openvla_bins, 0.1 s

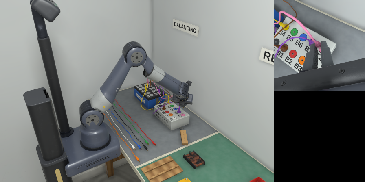R 283 78 1480, 22 37 90, 95 11 -28, 10. Base. Camera 966, -4 -87 -49

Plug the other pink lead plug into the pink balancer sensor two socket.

128 134 132 128 128 128 0 128 128 128
